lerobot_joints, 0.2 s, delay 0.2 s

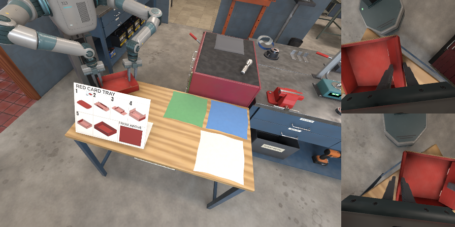R joints 100 30 -123 115 -94 60 -83, 521 -136 867, 0 1 -100, 23 97 1, 20. L joints 80 31 -99 101 83 -72 57, 576 96 840, -3 -13 -99, 24 96 -14, 35. Torso joints 725. Base. Camera 1441 -411 1650, -41 48 -78, 69 72 8
{"right_j1.pos": 100.4, "right_j2.pos": 29.6, "right_j3.pos": -123.1, "right_j4.pos": 115.2, "right_j5.pos": -94.0, "right_j6.pos": 60.4, "right_j7.pos": -82.7, "right_grip.pos": 16, "left_j1.pos": 80.4, "left_j2.pos": 30.8, "left_j3.pos": -98.7, "left_j4.pos": 100.7, "left_j5.pos": 83.4, "left_j6.pos": -71.7, "left_j7.pos": 56.8, "left_grip.pos": 27, "t1.pos": 725.3, "forward.pos": 0.0, "left.pos": 0.0, "turn_left.pos": 0.0}

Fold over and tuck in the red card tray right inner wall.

{"right_j1.pos": 99.8, "right_j2.pos": 29.3, "right_j3.pos": -123.3, "right_j4.pos": 114.7, "right_j5.pos": -94.2, "right_j6.pos": 60.2, "right_j7.pos": -82.6, "right_grip.pos": 16, "left_j1.pos": 81.7, "left_j2.pos": 24.6, "left_j3.pos": -103.4, "left_j4.pos": 99.3, "left_j5.pos": 77.7, "left_j6.pos": -78.3, "left_j7.pos": 63.7, "left_grip.pos": 25, "t1.pos": 724.4, "forward.pos": -0.1, "left.pos": 0.0, "turn_left.pos": 0.0}
